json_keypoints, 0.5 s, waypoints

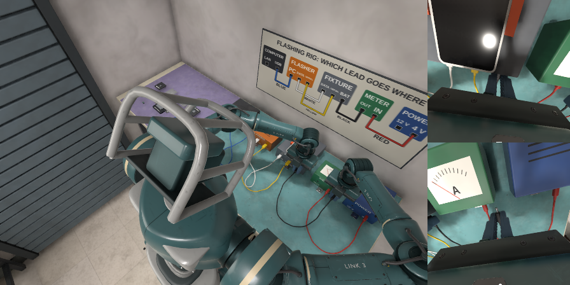R 491 -246 62, 0 1 -100, -1 -100 -1, 9. L 507 -76 40, -2 -2 -100, 0 -100 2, 9. Base. Camera -62 -235 904, 39 48 -79, 73 -69 -6
{"right": {"points": [490.8, -247.4, 182.1, 490.8, -232.0, 62.3, 490.4, -260.8, 62.0]}, "left": {"points": [509.4, -73.7, 159.5, 507.4, -90.1, 39.8, 507.5, -61.4, 39.3]}, "base": [0.0, 0.0, 0.000]}

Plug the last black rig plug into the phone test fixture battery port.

{"right": {"points": [491.9, -247.4, 181.3, 491.6, -236.4, 61.4, 491.4, -256.4, 61.3]}, "left": {"points": [519.7, -72.1, 158.4, 519.5, -84.2, 38.6, 519.4, -64.2, 38.2]}, "base": [0.2, 0.2, 0.000]}
